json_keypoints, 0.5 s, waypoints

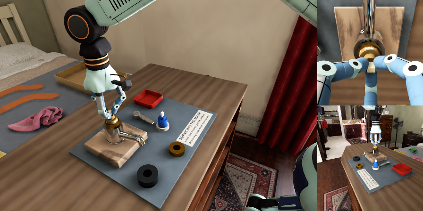R 579 189 145, 0 0 -100, 50 87 0, 8, tips 0 -11 143, 12 8 145, -10 7 144. Base. Camera 198 482 487, 46 -67 -58, -84 -54 -4
{"arm": {"points": [579.3, 188.8, 265.3, 571.9, 176.7, 145.3, 586.0, 201.3, 145.3], "thumb": [0.0, -10.5, 143.0], "index": [11.7, 7.6, 145.1], "middle": [-9.7, 7.3, 144.0]}, "base": [0.0, 0.0, 0.000]}

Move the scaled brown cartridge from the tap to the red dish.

{"arm": {"points": [589.1, 140.2, 307.2, 580.9, 126.2, 187.3, 596.9, 154.1, 187.2], "thumb": [0.0, 7.2, 131.9], "index": [-14.2, -8.4, 123.5], "middle": [14.4, -8.6, 123.9]}, "base": [-0.2, -0.2, 0.000]}
